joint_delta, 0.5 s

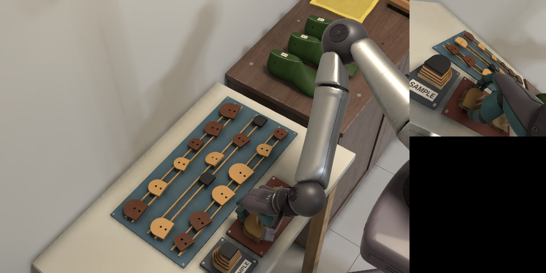R joints 25 84 58 131 36 -79 -58, 392 159 32, 1 0 -100, 100 -1 1, 51, tips 15 14 124, 24 79 125, 6 79 125, -10 42 56, -22 42 51. Torso joints 757. Base. Camera 29 710 1211, 42 -46 -78, -79 -61 -6

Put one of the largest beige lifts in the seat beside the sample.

R500497503502504499499505t500496500i500503500m500503500r500499500l500500500
